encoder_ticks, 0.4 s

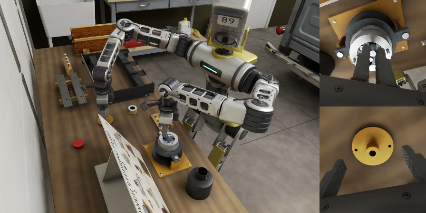R joints 108 46 -123 90 -77 71 -108, 488 -273 56, 0 0 -100, -56 -83 0, 89. L joints 105 25 -98 102 103 -86 28, 411 58 142, 0 0 -100, -73 -68 0, 10. Torso joints 393. Base. Camera 913 547 828, -54 -57 -63, -76 65 6
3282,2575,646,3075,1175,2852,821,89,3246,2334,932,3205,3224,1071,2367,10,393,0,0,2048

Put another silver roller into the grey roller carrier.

3282,2576,646,3075,1175,2852,821,89,3234,2335,926,3210,3211,1081,2371,7,393,0,0,2048
